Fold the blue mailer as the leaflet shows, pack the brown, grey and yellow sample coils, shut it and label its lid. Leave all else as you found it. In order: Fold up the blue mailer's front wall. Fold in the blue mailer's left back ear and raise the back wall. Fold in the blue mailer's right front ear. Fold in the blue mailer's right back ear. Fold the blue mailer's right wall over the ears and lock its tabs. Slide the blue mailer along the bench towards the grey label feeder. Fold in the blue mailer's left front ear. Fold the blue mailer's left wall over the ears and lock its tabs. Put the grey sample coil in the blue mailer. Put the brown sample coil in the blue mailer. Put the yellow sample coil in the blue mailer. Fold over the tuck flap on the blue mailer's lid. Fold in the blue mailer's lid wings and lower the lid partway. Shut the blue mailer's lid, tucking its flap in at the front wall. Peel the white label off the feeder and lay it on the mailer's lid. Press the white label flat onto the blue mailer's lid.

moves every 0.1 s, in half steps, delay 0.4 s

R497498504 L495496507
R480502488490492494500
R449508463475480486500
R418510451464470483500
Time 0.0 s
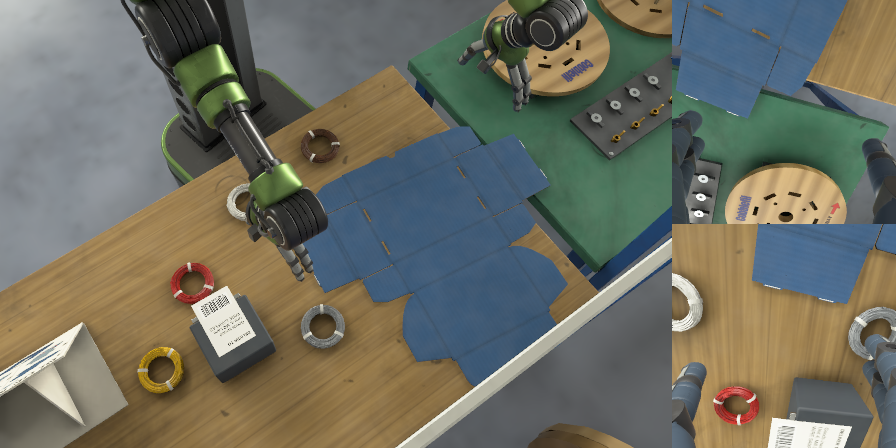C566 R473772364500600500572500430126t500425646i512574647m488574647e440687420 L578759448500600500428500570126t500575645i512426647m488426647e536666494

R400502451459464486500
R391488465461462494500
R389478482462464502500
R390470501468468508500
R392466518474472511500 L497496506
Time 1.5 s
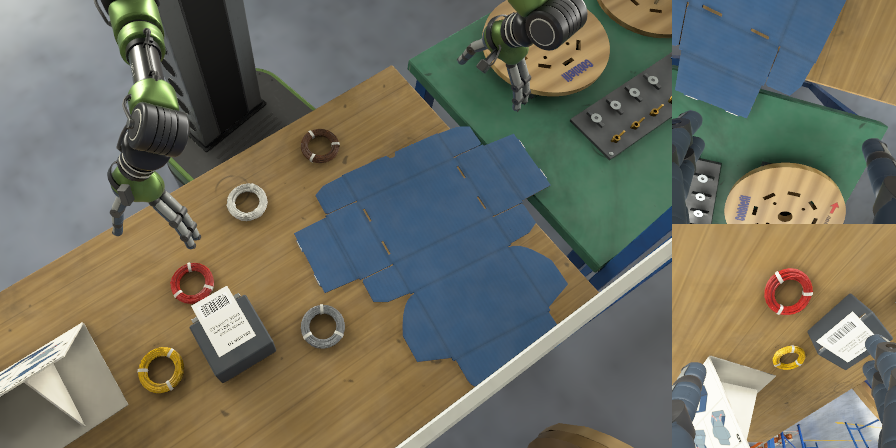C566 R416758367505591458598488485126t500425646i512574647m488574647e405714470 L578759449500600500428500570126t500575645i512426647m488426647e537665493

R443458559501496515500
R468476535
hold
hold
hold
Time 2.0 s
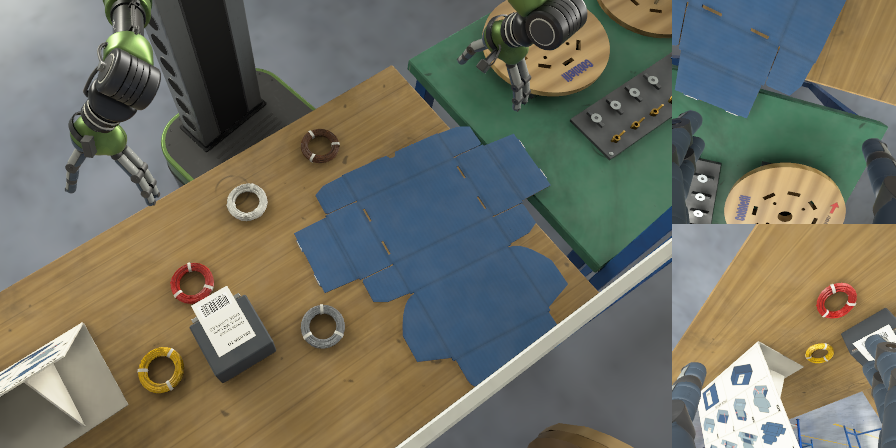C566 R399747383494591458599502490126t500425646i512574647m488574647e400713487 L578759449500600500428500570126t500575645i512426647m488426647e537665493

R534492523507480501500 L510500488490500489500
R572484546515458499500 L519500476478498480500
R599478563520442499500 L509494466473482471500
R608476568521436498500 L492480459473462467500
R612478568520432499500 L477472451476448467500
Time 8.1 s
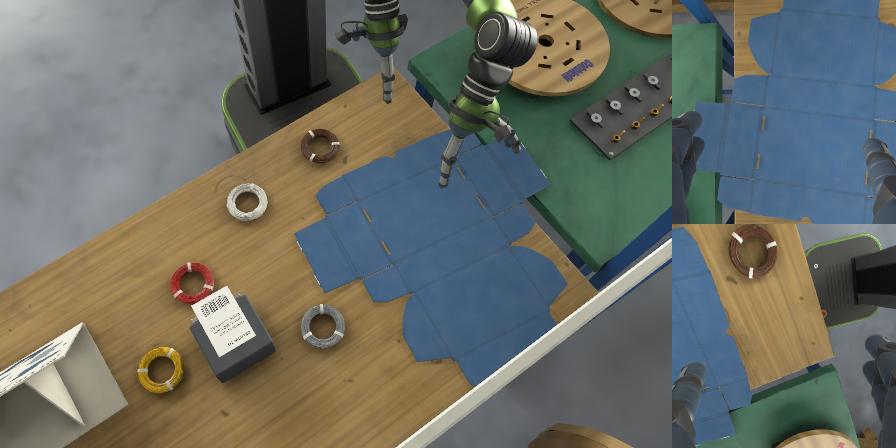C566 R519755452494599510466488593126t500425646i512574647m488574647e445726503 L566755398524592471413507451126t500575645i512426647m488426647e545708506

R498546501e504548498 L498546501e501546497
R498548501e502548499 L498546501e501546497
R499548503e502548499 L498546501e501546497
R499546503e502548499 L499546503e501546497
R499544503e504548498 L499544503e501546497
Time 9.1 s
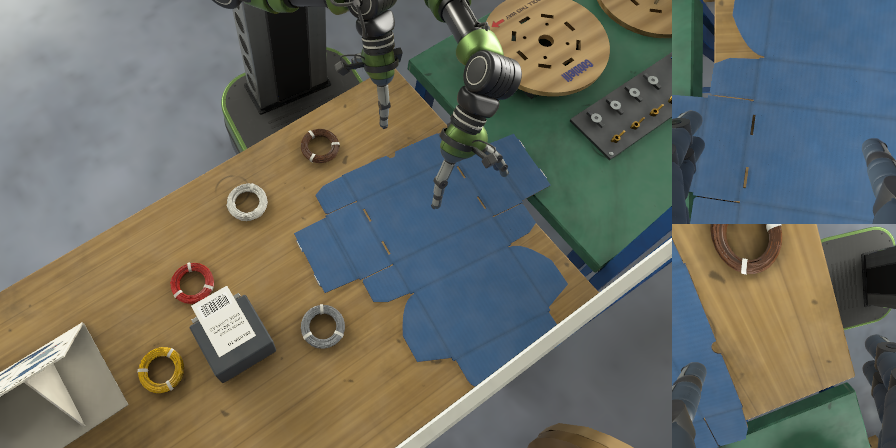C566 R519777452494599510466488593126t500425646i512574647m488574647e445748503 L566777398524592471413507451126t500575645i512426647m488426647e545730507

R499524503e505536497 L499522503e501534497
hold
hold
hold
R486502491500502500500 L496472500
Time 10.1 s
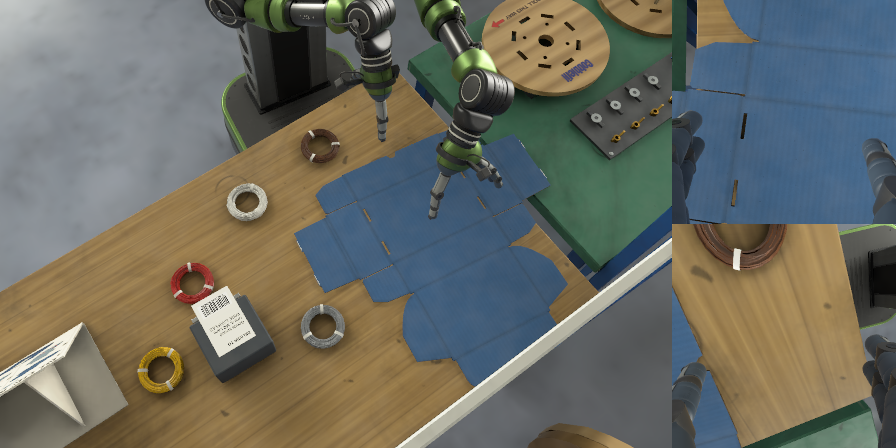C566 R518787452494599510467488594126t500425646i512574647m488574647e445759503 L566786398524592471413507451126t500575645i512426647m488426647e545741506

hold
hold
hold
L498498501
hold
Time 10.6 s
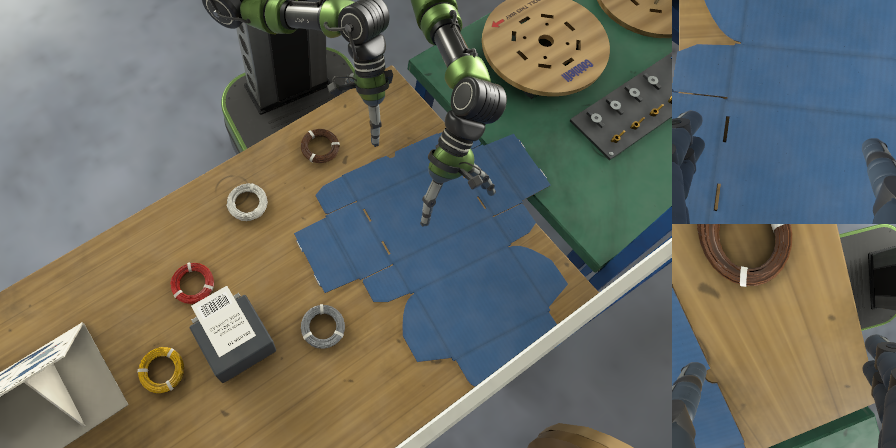C566 R516788450495599511468488594126t500425646i512574647m488574647e444760503 L562788394524592470413507452126t500575645i512426647m488426647e544739504

hold
L496498500
hold
L498498501
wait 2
R500518500 L499530503
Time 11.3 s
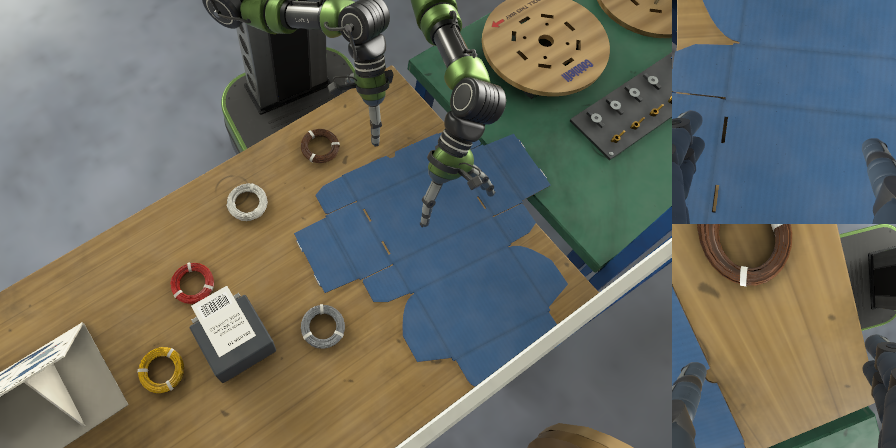C566 R516788450494599511468488594126t500425646i512574647m488574647e444760503 L562788394524592470412507452126t500575645i512426647m488426647e544739503

R500536500 L499560503
R500550500 L499572503
R500548500 L501558502
R500534500 L499544503
L499534503
L498528505
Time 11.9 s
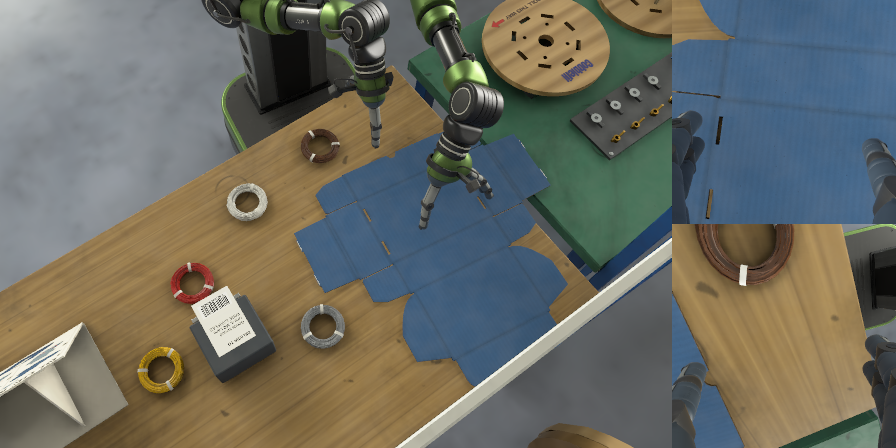C566 R516791450494599511468488594126t500425646i512574647m488574647e443760504 L562793394524592470413507452126t500575645i512426647m488426647e544739503

hold
Lt500498501
Lt500497501
hold
hold
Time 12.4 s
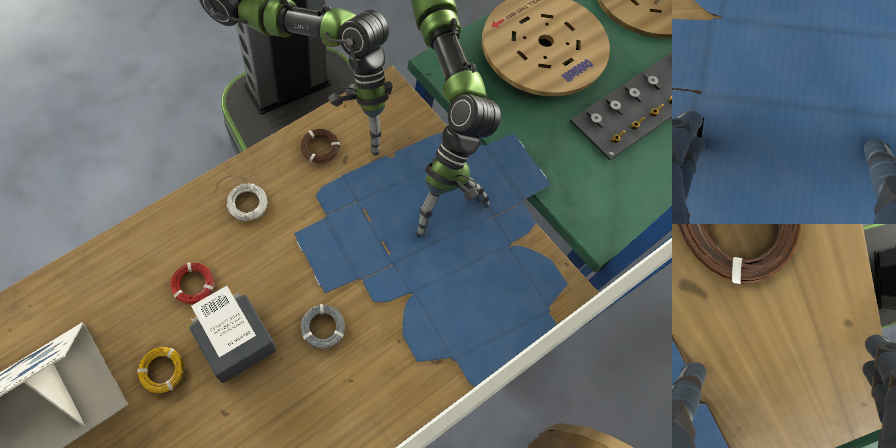C566 R516797450494599510468488594126t500425646i512574647m488574647e442760504 L562801394522592468412504452126t500577645i512426647m488426646e545739503

Lt500497502m500502501
hold
R499508498 L496526505
R498516496 L495530503
R498518496 L494534505t500496501m500503501
R499516494 L494538505
R506510486 L493540508
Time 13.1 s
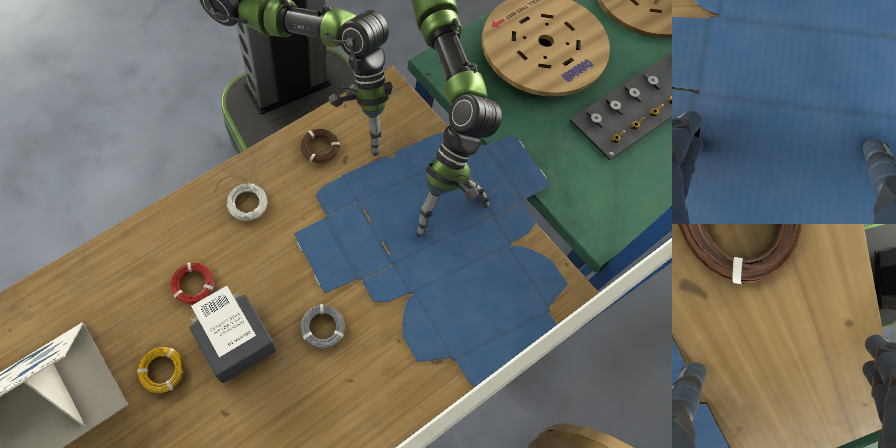C566 R516797450494599511468488594126t500425646i512574647m488574647e442760504 L562801394521592467412503452126t500576645i512426647m488425646e545739503

R510504477 L492540511m500505502
R513502473 L491540514t500497502
R510500477 L490540516m500507503
R509496482t500493497
R508488485t500489496 Lm500507503
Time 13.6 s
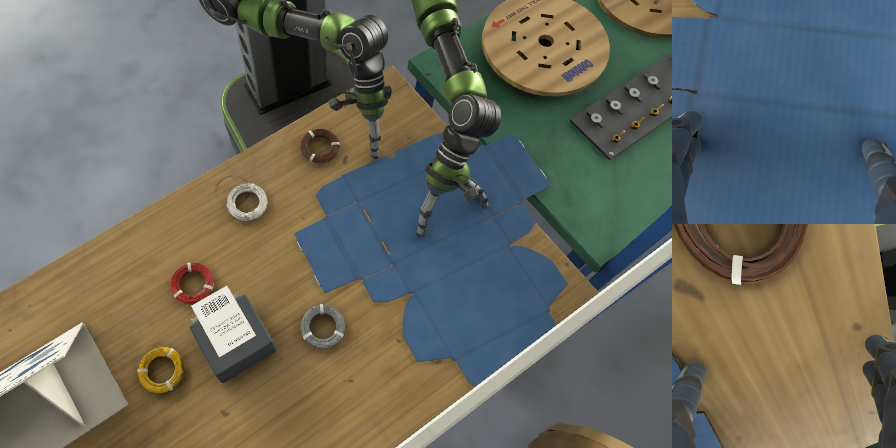C566 R516800449495599510468488594126t500425646i512574647m488574647e442760504 L562801394521592466412503452126t500575645i512426647m488423645e545739503

R506480486t500485495 Lm500508503
R508472485t500483493
R509468482t500480492 Lm500509503
R511466478t500478490
R514464475t500475489 Lm500509503
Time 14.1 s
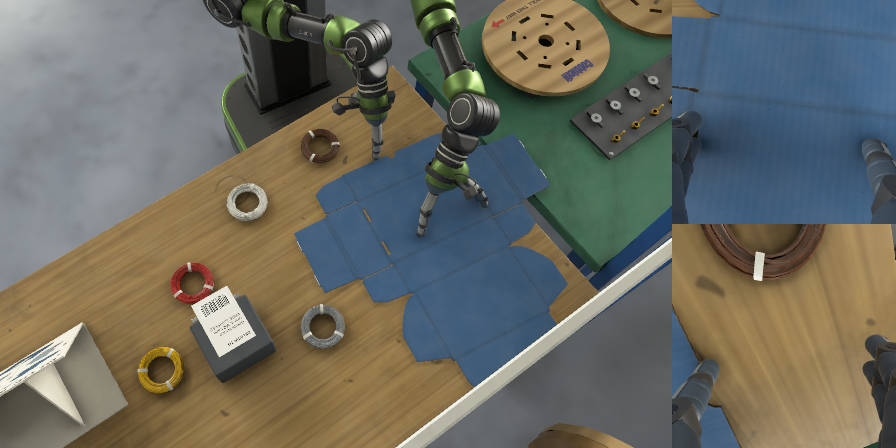C566 R518799446494599511469488594121t500436649i512574647m488574647e445759502 L562801394522591466413503452126t500575646i512426647m488424646e544740504

R515464469t500472487 Lm500510504
R517468468t500469485
R517470468t500466484 L491540514
R510472481t500463482 L492538511m500511504
R502474499t500462480 L495534507
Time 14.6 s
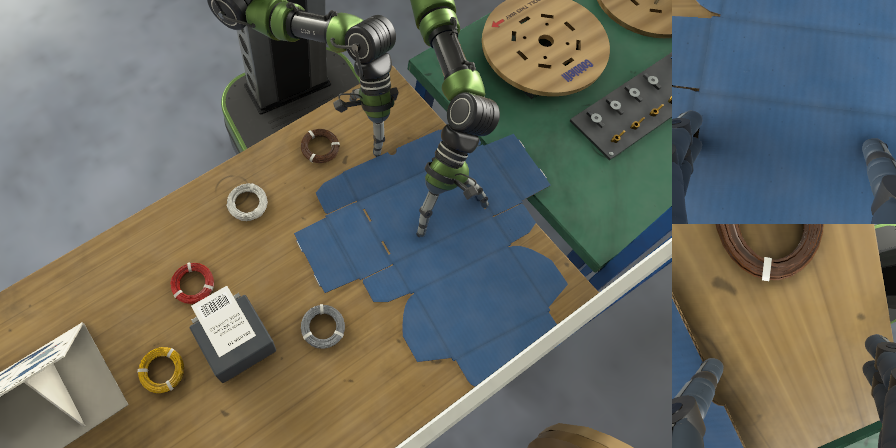C566 R518793444493599512469486594118t500438650i512574647m488574647e448759500 L562801394522591466413503451126t500576646i512426647m488424646e544740504

R489498522t500465479 L494534505
R478528539t500481487 Lt500495501m500511504
R477556542t500512508
R482572530t500521514 Lm500512504
R491558514t500520512 Lt500495502
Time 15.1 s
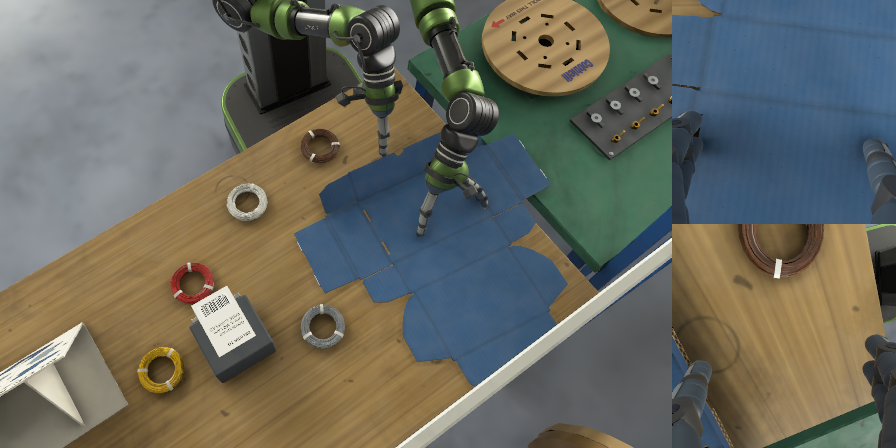C566 R520785442495599510468489594126t500420644i512574647m488574647e451758498 L562801394522592466413503451126t500576645i512426647m488425646e544739504

R496530505 Lm500513504
Rt500507503 Lt500495503
hold
Rt500501501 Lt500494503m500514505
hold
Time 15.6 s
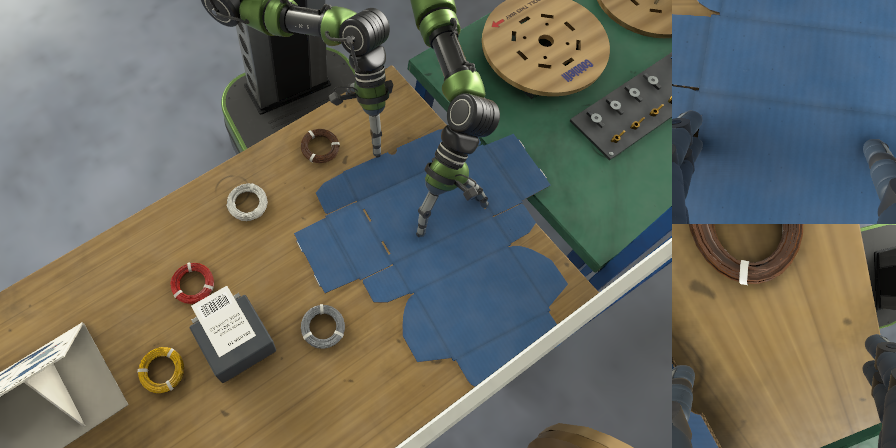C566 R516796449494599510468488594126t500419643i512574647m488574647e443760504 L561801394522592467413503451126t500576644i512426647m488424646e544739503

Rt500499500
R500502496
Lm500515505
R500502496 Lt500494503
hold
Lt500493503
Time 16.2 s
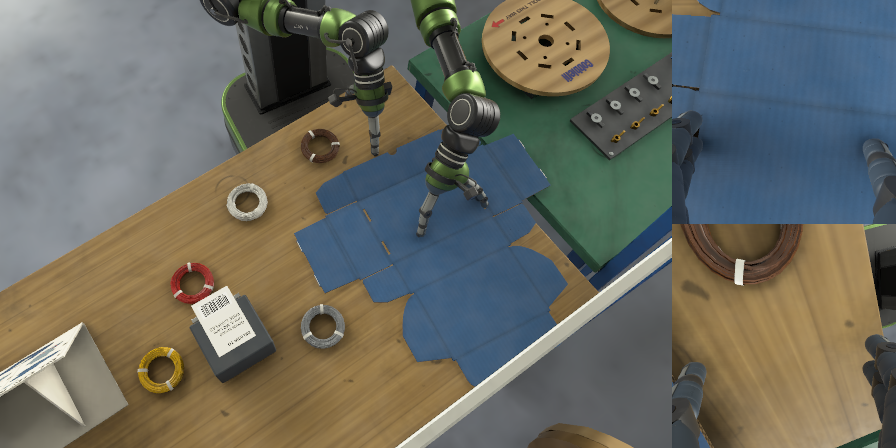C566 R516797449494599510468488594126t500425646i512574647m488574647e442760504 L562801394522592467413503451126t500576645i512426647m488425646e544739503

Lm500516505
hold
R501506493 L495534507
R506514486 Lt500493502m500517505
R509510479
R510492477
R512472476 Lm500517505
R514458470 Lt500492503
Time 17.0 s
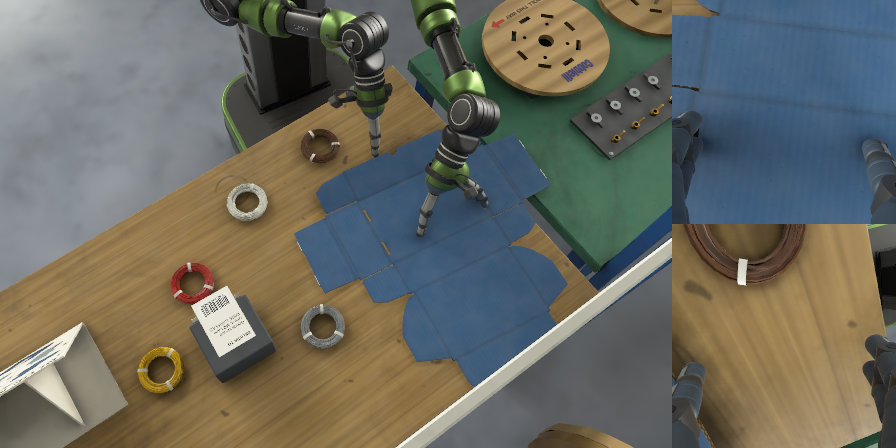C566 R516798448494599511468488594126t500424646i512574647m488574647e443760504 L562801394522592467413503451126t500576645i512426647m488425646e544739503

R517454464t500496497 Lm500517505
R521456455 Lm500517505
R523464445t500493496
R523474432t500491496 Lt500492504
R519486424t500490496 Lm500517505
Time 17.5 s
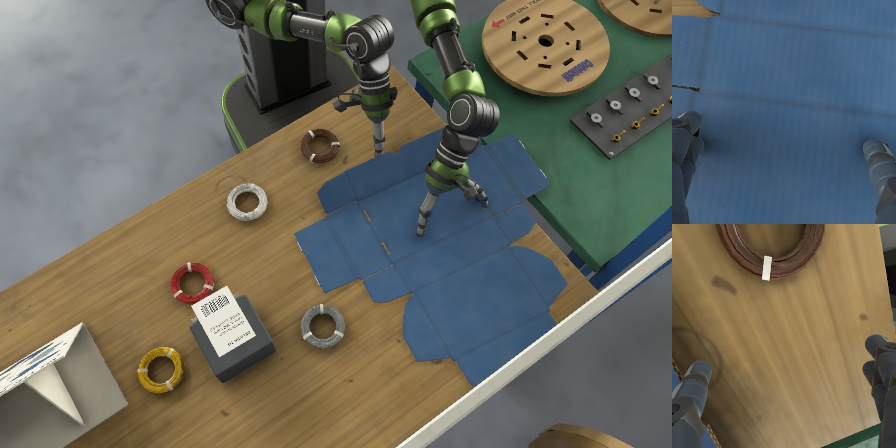C566 R518793444494599511468488594126t500429648i512574647m488574647e446759501 L562801394522592467413504451126t500576645i512426647m488425646e544739503

R516496424t500491496 Lm500517505
R513502430t500492496 Lt500491503m500517505
R509510436t500491496
R506516447
R506518461 Lt500491504
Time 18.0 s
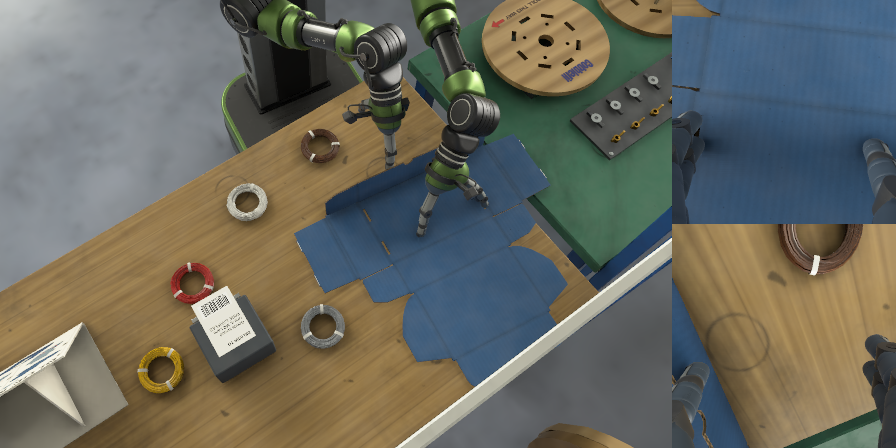C566 R523787431494599511468488594126t500427646i512574647m488574647e455756493 L562801394522592467413503451126t500576645i512426647m488426646e544739503

R504514473t500493497
Lt500491504
R497500504t500493497
R493488529 Lt500490503
R487466545500506496500 L497516508
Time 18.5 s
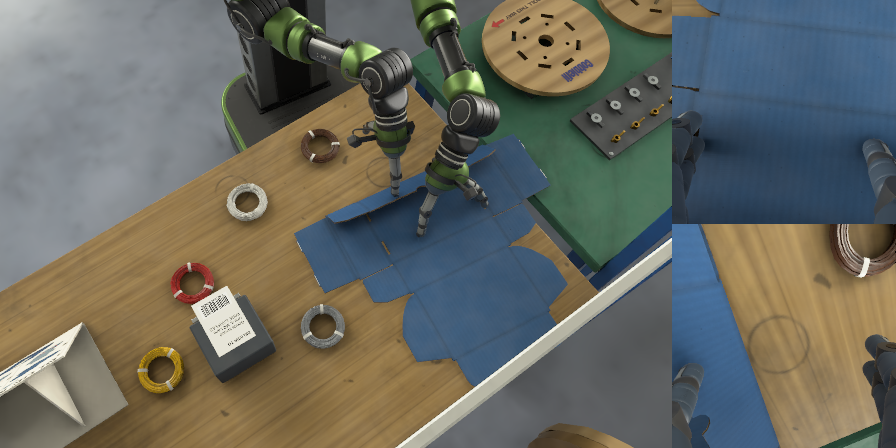C566 R525789420494599511468488594126t500425645i512574647m488574647e460753485 L562801394522592467413503451126t500576645i512426647m488426646e544739503

R483440550499516489500 L500482509
R482432534498526483500t500497499 L518460513505502493500
R489436513498530479500t500499500 L544452515m500510503
R501454484497534477500t500504502 L572460521499500494500t500503499m500493498
R516476449497536477500t500506503 L592480524497498495500t500507498m500486496
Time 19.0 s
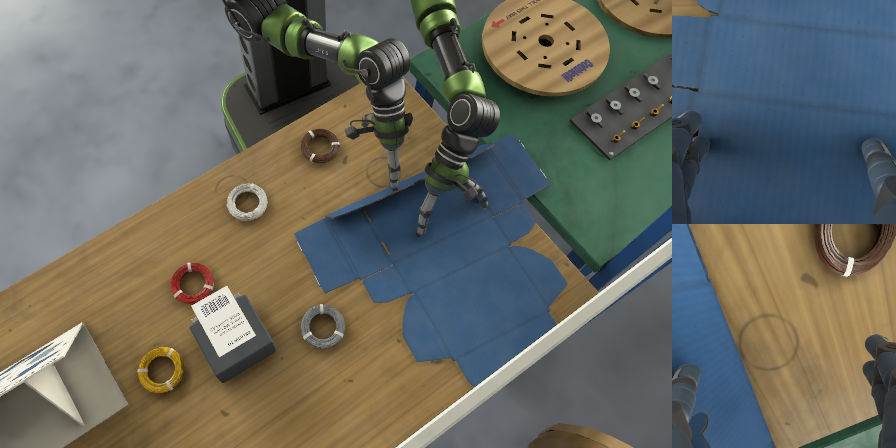C566 R524786425496599510470489595126t500421643i512574647m488574647e458754488 L561801394522592468413504452126t500575645i512426647m488430648e544739503

R527494423496538475500t500505502 L602492523497498495500t500508498m500487496
R534504410496538475500 L607496523495500496500t500505498m500492497
R534506405494536476500 L605496524495500496500
R533506408494536476500 L603496525495500496500
R533504408493534474500 L603494525495498494500
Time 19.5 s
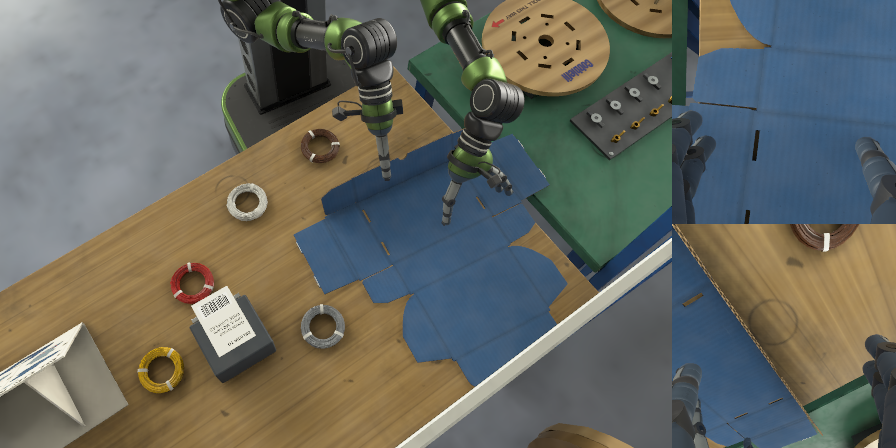C566 R525775422516599506493495600126t500423645i512574647m488574647e456755489 L575794398525591468413507452126t500572647i512426647m488432649e548740506

R531504409493534474500 L603492525
R526526425493526479500 L603494525495498496500
R514566459 L604494522495500496500
R504598486497506495500 L594500520495500496500
R498610501 L576506519
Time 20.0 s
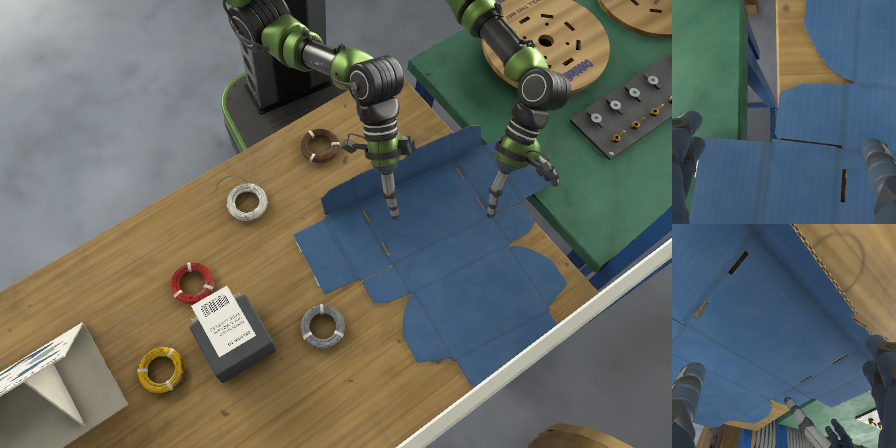C566 R533776400535594496521497598126t500425645i512574647m488574647e461751480 L599793403529589465413509451126t500575645i512426647m488426647e557739508

R497596504 L550516514498500496500
R497576504 L527528508
R496556502 L509530504
R498544501
R496532502
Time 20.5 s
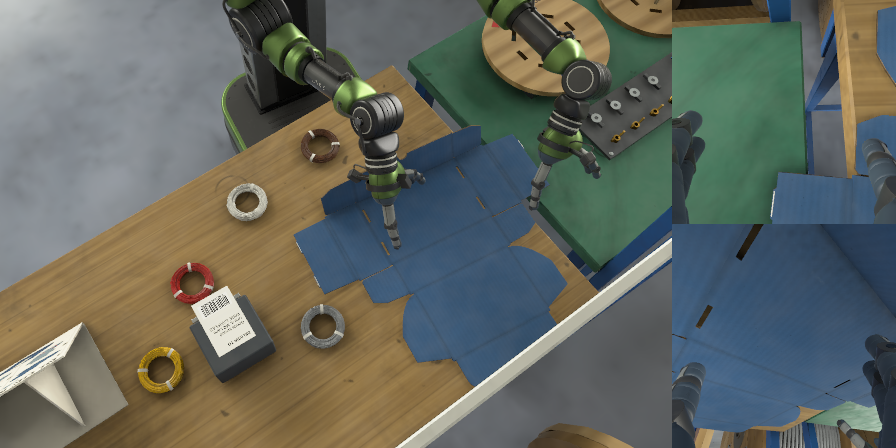C566 R536795392541591490530497595126t500425645i512574647m488574647e461750479 L622794407531587462414509451126t500575645i512426647m488426647e569732507

R497532506i500497501
hold
Ri500496502
hold
R497532506i500495503
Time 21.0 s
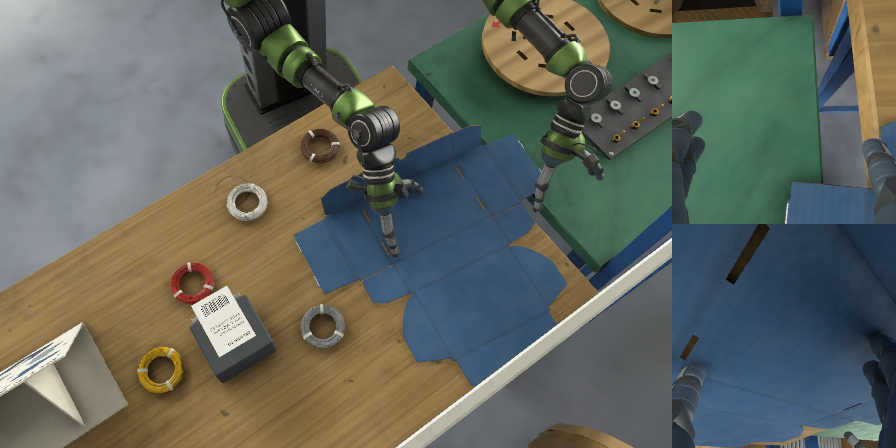C566 R536801391542590490529497596126t500425645i512577645m488574647e461750478 L623797408532587462414510451126t500575645i512426647m488426647e570731506

Rt500501501i500494503
Ri500493503
hold
Rt500501500i500492503
Ri500492503 L501502497
Ri500491503
Rt500502501 L501502497
Rt500502501i500490504
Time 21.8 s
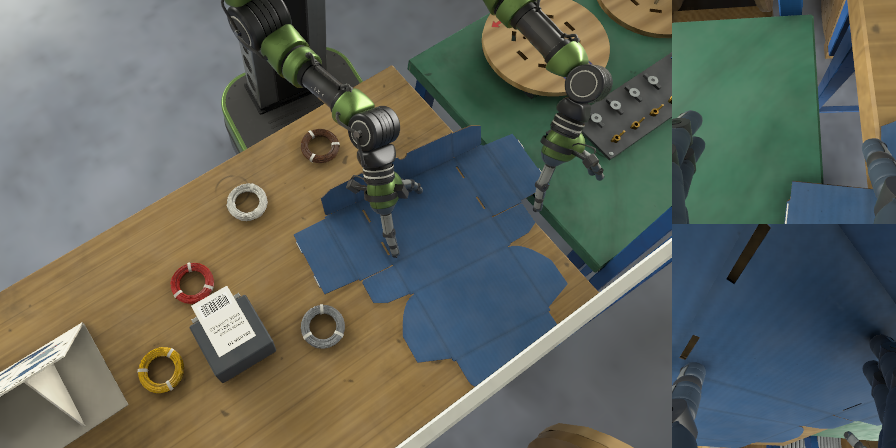C566 R536801391542590490529497596126t500424646i512577646m488574647e461750478 L623797408532587462414510451126t500575645i512426647m488426647e571731506

Ri500489504
hold
Rt500503501i500488505 L500502500
L496510502501498502500
Ri500487505 L491520505
L491520505
Ri500486505 L494516501
Rt500504502 L490508494
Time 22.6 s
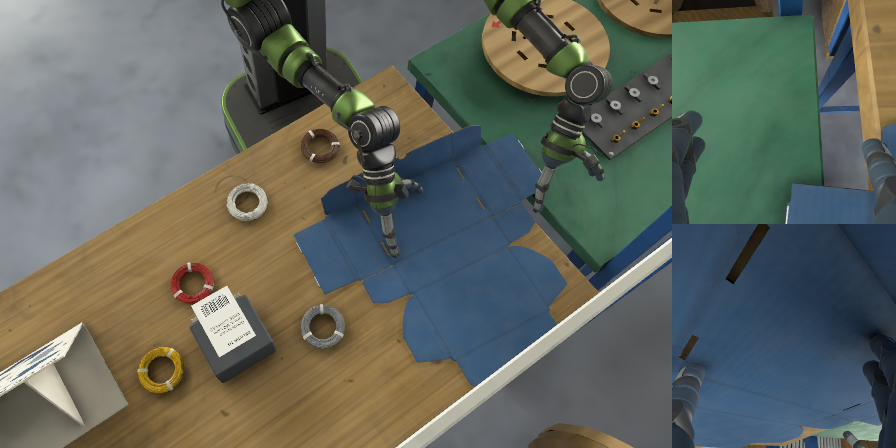C566 R536801391542590490529497596126t500424645i512577645m488574647e461750478 L623798408532587462414510451126t500575645i512426647m488426647e571730506

Ri500485505 L484502490
L483500489
Ri500484506 L486498491
L489490492
Rt500505503i500484506 L492480493t500505498
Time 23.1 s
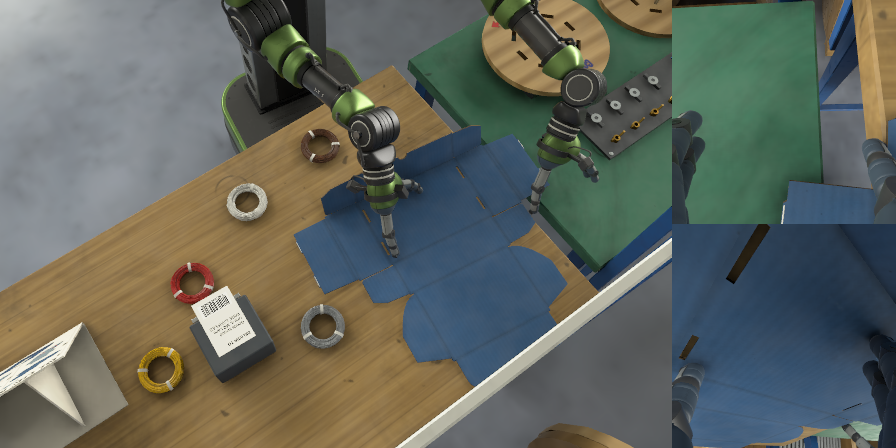C566 R536801391542590490529497596126t500424645i512577646m488574647e461750478 L621801408531587463414509450126t500575645i512426647m488426647e570731506

Rt500506503i500483506 L490468494t500507498
Ri500483505 L486460491t500508497
Ri500482505 L477454487t500509496
Rt500506502 L471454484t500511495
Rt500507502 L476468485t500512495
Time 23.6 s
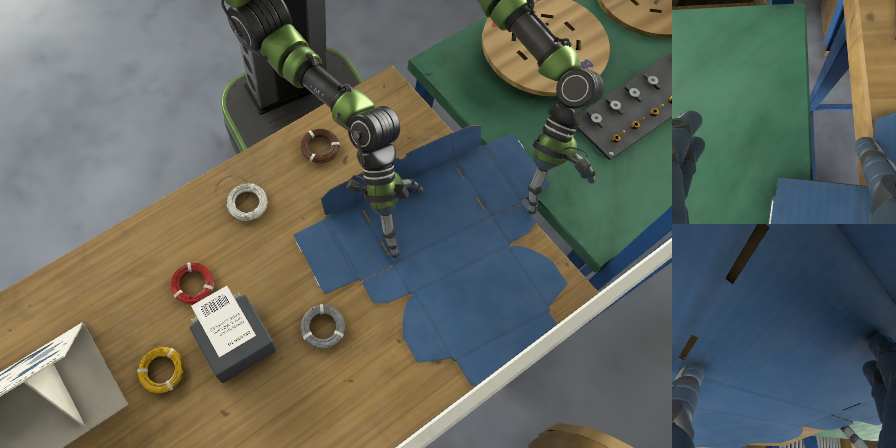C566 R537801391542590490529497596126t500423645i512576646m488574647e461750478 L620799407531587463414510450126t500570647i512426647m488426647e569732506

Ri500481506 L484486490t500514494
Lt500513494
Rt500508503 L494504497502500499500t500510495
Ri500480506
Rt500508503i500479506 Lt500502499
